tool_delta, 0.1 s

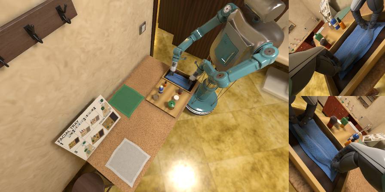R 293 1191 875, 0 100 0, -38 0 -93, 0, tips 20 42 123, 22 57 126, 4 53 124. L 459 1190 777, 0 100 0, 72 0 69, 0, tips 15 -44 123, 22 -58 126, 2 -51 123. Base. Camera 1223, 1 89 46, 100 -1 0

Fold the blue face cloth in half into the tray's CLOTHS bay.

R500500501500500500500t501535480i497473487m500491495 L499500503500500500500t505468481i497526487m502509495
